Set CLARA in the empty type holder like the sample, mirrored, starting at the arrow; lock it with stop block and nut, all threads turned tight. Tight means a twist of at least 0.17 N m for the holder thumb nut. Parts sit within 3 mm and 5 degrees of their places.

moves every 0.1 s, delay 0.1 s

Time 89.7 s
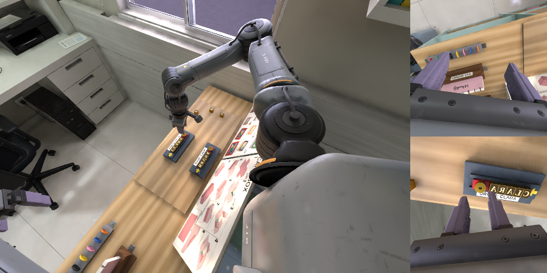C561 R473670357496600508483507402032e539573373 L383620258501600506583496556094e455598211 E419560

R497463503515478509500
R498473502511483508500
R498485501506490505500
hold
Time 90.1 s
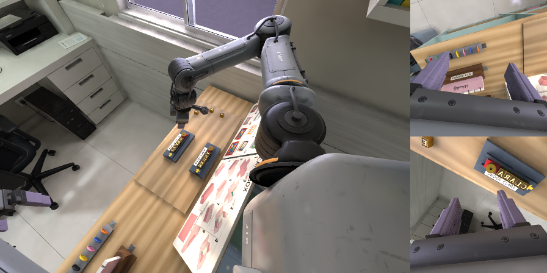C561 R472655359479595523510525404060e550571373 L383620258501600506583496556094e455598211 E419560

hold
hold
hold
hold
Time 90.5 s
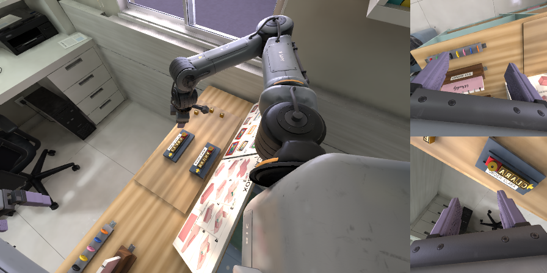C561 R472655359478595523511526404060e551570372 L383620258501600506583496556094e455598211 E419560

hold
hold
hold
hold
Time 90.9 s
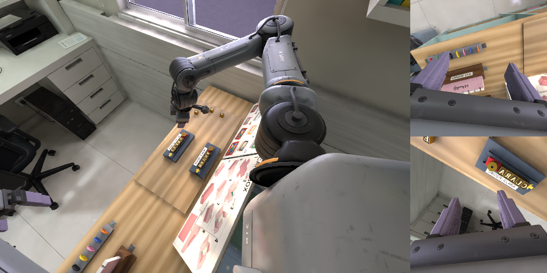C561 R472655359478595523511526404060e551570373 L383620258501600506583496556094e455598211 E419560

hold
hold
hold
hold
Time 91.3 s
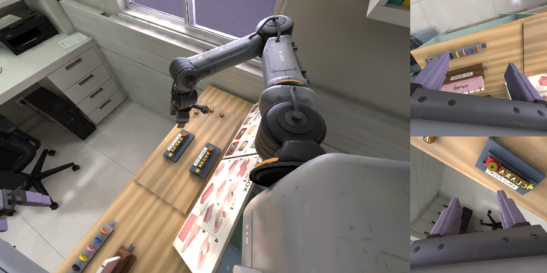C561 R472655359478595523511526404060e551570373 L383620258501600506583496556094e455598211 E419560

done
